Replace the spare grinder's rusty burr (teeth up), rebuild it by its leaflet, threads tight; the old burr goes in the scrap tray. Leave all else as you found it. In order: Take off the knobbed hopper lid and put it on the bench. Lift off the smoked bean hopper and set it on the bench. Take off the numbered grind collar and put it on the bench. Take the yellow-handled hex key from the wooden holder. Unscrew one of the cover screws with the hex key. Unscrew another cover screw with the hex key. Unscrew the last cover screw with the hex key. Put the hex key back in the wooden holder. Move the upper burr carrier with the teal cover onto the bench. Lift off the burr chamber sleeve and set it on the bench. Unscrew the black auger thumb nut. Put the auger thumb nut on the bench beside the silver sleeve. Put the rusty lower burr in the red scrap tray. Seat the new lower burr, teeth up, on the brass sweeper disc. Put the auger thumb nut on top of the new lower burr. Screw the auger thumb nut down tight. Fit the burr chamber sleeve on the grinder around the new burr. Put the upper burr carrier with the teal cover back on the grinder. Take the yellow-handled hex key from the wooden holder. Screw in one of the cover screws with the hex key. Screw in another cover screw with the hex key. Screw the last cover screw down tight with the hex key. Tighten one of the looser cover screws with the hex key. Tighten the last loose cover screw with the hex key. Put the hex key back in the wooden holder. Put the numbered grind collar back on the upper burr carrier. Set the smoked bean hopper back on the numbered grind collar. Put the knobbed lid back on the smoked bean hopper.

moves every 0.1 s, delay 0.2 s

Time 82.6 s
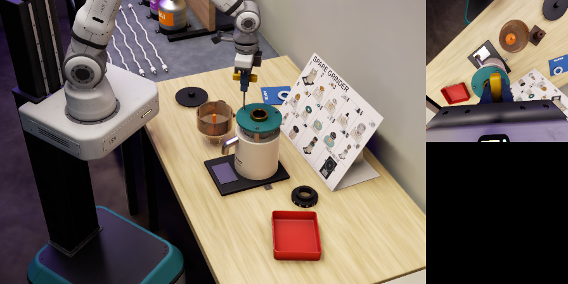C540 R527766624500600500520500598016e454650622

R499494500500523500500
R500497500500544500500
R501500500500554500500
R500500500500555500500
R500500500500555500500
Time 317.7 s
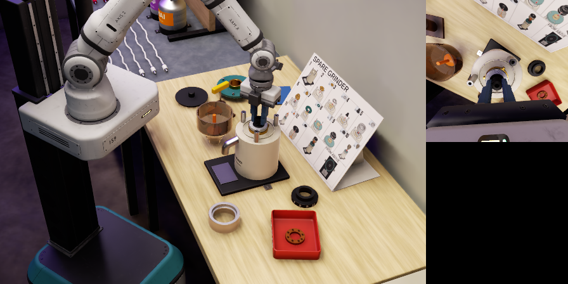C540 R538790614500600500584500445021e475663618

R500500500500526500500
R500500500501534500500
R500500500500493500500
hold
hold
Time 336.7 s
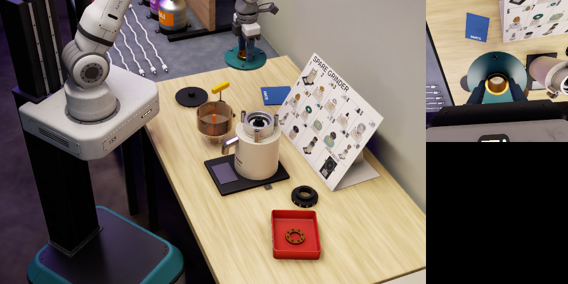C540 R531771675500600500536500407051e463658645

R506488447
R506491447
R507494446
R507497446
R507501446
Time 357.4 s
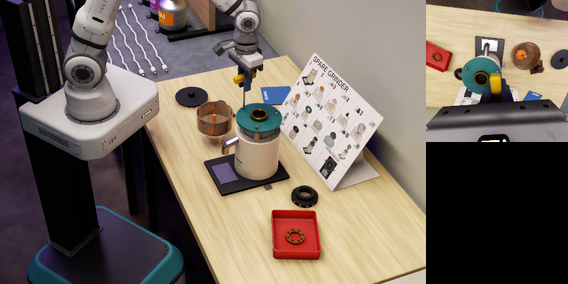C540 R527766624500600500456500590016e454650622

R500501500500503500500
hold
hold
R500498500
R500495500500496500500
R500495500500477500500
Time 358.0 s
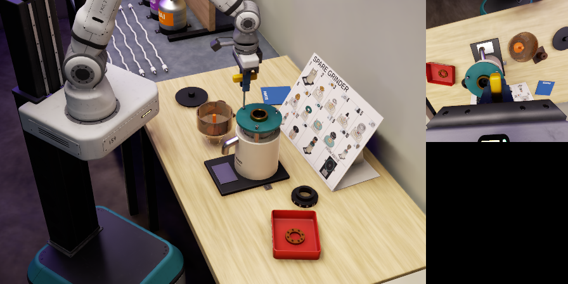C540 R527766624500600500476500597016e453650622

R500497500500457500500
R500499500500447500500
R501500500500445500500
R500500501500445500500
R500500501500445500500
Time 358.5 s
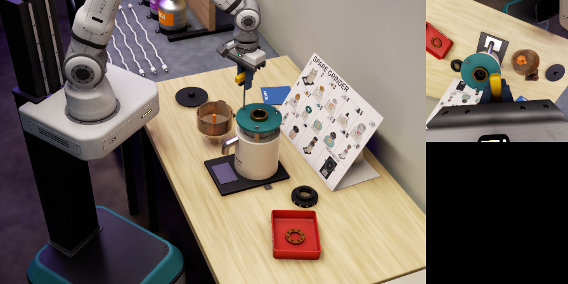C540 R527764624500600500417500556016e453650622

R500500500500445500500
R500500500499445500500
R500500500499445500500
R500499501500445500500
R500499500500445500500
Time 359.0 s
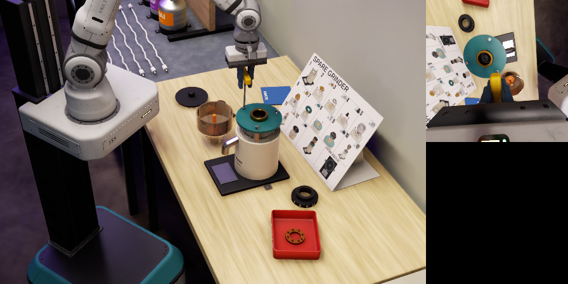C540 R527764624500600500409500458016e453650622

R500500500500445500500
R499500501500445500500
R499500501500445500500
R500500500500445500500
R500500500499445500500
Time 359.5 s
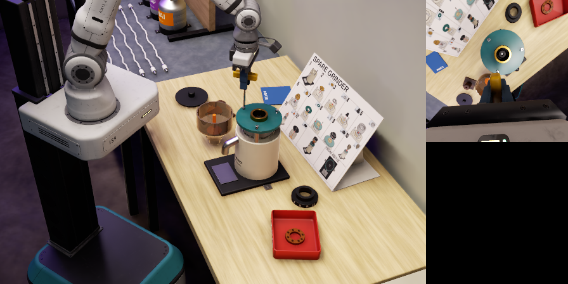C540 R527764624500600500488500401016e453650622

R500500500499445500500
R499499500500445500500
R499499499500445500500
R500500499500445500500
R500500500500445500500
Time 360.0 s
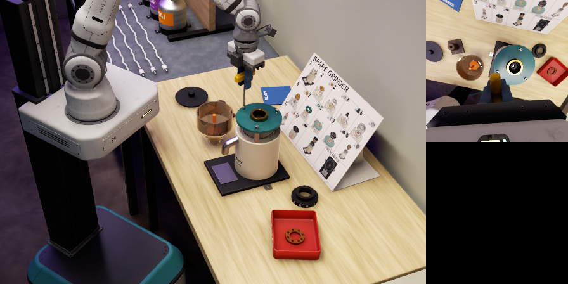C540 R527764624500600500578500437016e453650622

R500500500500445500500
R499499500500444499500
R499500500499444499500
R500500500499445500500
R500501500500449500500
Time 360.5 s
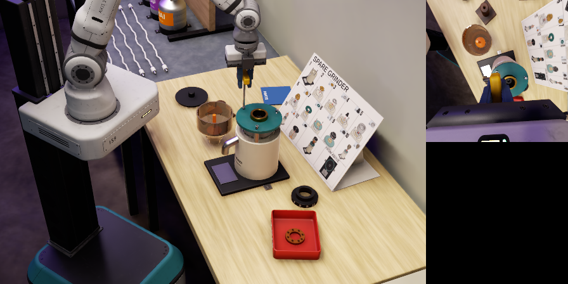C540 R527764624500600500597500524016e453650622

R500504499500468500500
R500506499500492500500
R500505500500520500500
R500502501500543500500
R500502501501554500500
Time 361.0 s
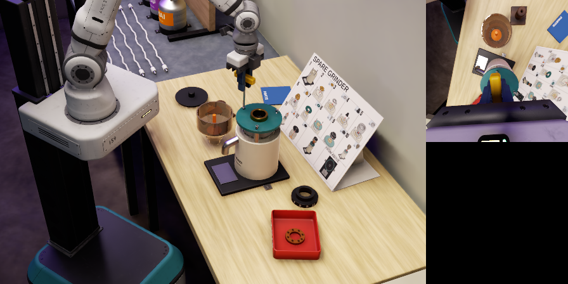C540 R527766624500600500576500565016e454650622

R500502501501556500500
R500502501501556500500
R500502501501556500500
R500502501501556500500
R500502501501556500500
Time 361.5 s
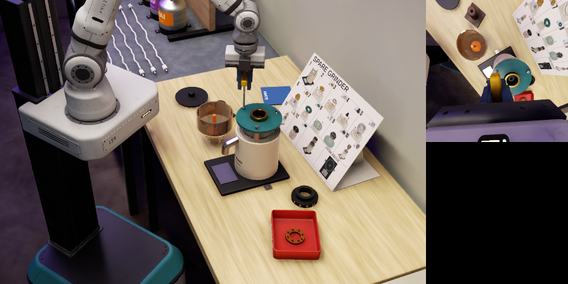C540 R527766624500600499596499472016e453650622

R501502501501556500500
R501502501501556500500
R501502501501556500500
R501502501501556500500
R501502501501556499500
